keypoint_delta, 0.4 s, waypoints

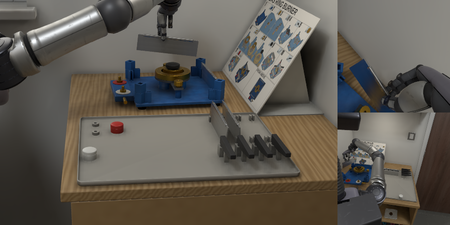R -10 396 1686, 0 100 0, -13 1 99, 2, tips 13 30 105, 19 46 105, 6 45 106, -8 36 47. Base. Camera 549, 1 36 93, 100 -2 0

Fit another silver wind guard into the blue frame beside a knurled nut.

R493518511501500505500500496t501513496i499495498m499492495r500501500 B500500500
